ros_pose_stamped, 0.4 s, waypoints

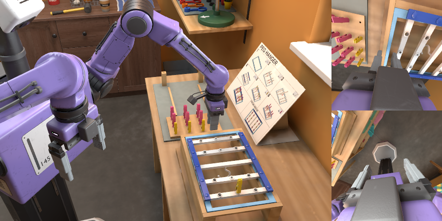R 346 -97 424, 0 0 -100, 0 -100 0, 94. L 429 453 155, 1 0 -100, 62 -79 1, 28. Base. Camera 752 -411 910, -42 68 -60, 86 51 -2
right_pose: {position: {x: 0.3456, y: -0.0969, z: 0.4243}, orientation: {x: -1.000, y: 0.000, z: 0.000, w: 0.000}}
right_gripper: {position: 0.0940}
left_pose: {position: {x: 0.4290, y: 0.4532, z: 0.1553}, orientation: {x: 0.945, y: 0.327, z: 0.003, w: 0.003}}
left_gripper: {position: 0.0285}
base: {forward: 0.0000, left: 0.0000, turn_left: 0.000}

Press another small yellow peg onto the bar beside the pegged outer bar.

right_pose: {position: {x: 0.3455, y: -0.0970, z: 0.4243}, orientation: {x: -1.000, y: 0.000, z: 0.000, w: 0.000}}
left_pose: {position: {x: 0.3531, y: 0.5434, z: 0.1081}, orientation: {x: 0.945, y: 0.328, z: 0.002, w: 0.000}}
